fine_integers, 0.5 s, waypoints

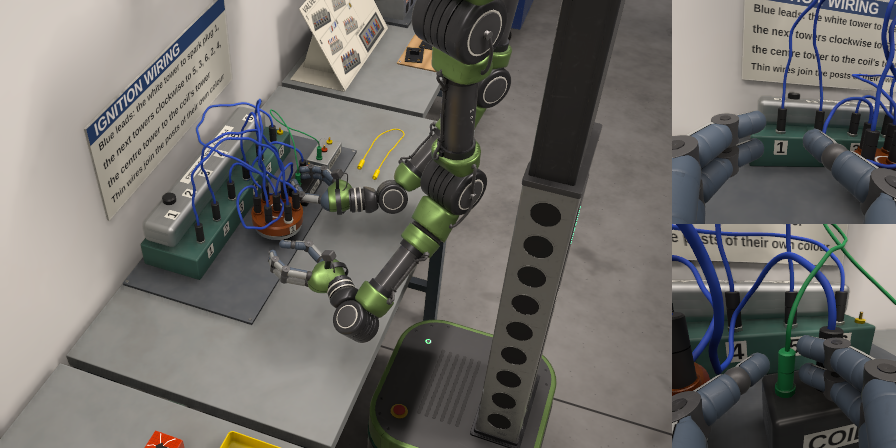R 483 17 81, 97 -24 1, -24 -96 12, 20, tips 0 -19 145, 12 18 146, -12 18 146. L 395 318 136, 98 -10 16, -10 -99 0, 28, tips 0 23 146, 12 -22 147, -12 -22 147. Base. Camera -206 1464 1420, 28 -68 -68, -93 -38 0
48288,1675,8146,20440,-1348,20310,2032,0,-1947,14517,1152,1796,14642,-1151,1794,14635,39485,31785,13608,19863,-1057,23294,2772,0,2295,14565,1151,-2174,14650,-1152,-2202,14667,0,0,0

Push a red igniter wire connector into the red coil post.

36763,4461,13940,19410,-1188,21273,2052,0,-1962,14539,1151,1835,14650,-1151,1772,14655,39482,31787,13592,19864,-1068,23301,2738,0,2287,14569,1152,-2114,14643,-1151,-2199,14665,0,20,1
